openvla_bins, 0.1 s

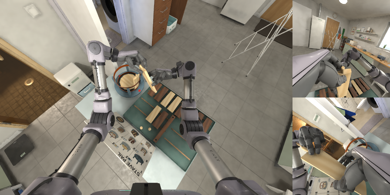R 23 -95 621, -75 65 -13, -58 -56 59, 48, tips 15 15 124, 23 79 125, 5 78 126, -12 43 56, -28 40 51. L -18 -143 540, 62 71 34, -73 68 -10, 9, tips 15 -35 124, 22 -59 125, 5 -60 124, -12 -43 56, -28 -40 51. Base. Head 0 69. Camera 856, 0 -36 -93

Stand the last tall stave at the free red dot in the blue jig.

132 124 129 128 128 128 143 128 125 128 128 131 128 128 131 128 128 128 128 128 128 128 128 128 128 128 128 128 0 128 128 128 128 128 128 128 128 128 128 128 128 128 128 128 128 128 128 128 128
